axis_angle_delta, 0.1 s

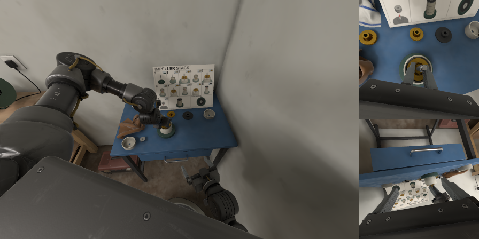R 346 19 870, 67 57 -47, -65 76 0, 110. L 526 245 890, 55 -3 -84, -4 -100 0, 21. Base. Head 18 50. Camera 123 24 1456, 61 20 -77, 31 -95 0

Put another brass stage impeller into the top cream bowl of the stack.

right position: 0.0 0.0 0.0
left position: 0.0 0.0 -0.6; gripper: 1.5
base: 0.0 0.0 0.0
